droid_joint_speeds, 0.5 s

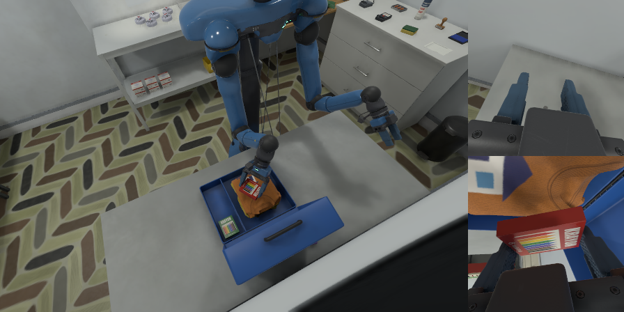R joints 0 11 122 -36 -108 -137, 511 -342 951, 29 -56 -77, 89 46 0, 87. L joints 10 19 118 4 -82 -3, 651 299 1029, 82 8 -57, 9 -100 0, 46. Torso joints 619. Base. Camera 862 -535 1823, -52 20 -83, 46 88 -8

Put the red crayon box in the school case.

[0.49, 0.09, -0.19, 0.04, 0.00, 0.13, 0.10, 0.00, 0.00, 0.00, 0.00, 0.00, 0.00, 0.51, 0.000, 0.000, 0.000, 0.000]
